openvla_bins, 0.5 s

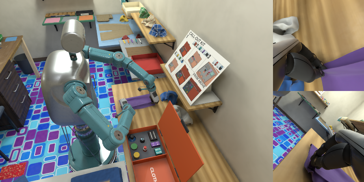R -106 125 1342, -9 41 91, -23 -90 38, 0, tips 16 46 124, 21 53 126, 4 45 123. L 130 92 1382, -8 45 89, -63 -71 30, 0, tips 11 -44 123, 21 -48 125, 1 -49 127. Base. Camera 1012, 0 -75 -66

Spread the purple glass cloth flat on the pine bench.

128 128 128 128 128 128 21 125 97 138 130 152 136 127 143 131 129 129 127 128 128 128 24 125 157 139 130 102 137 127 109 133 128 128 128
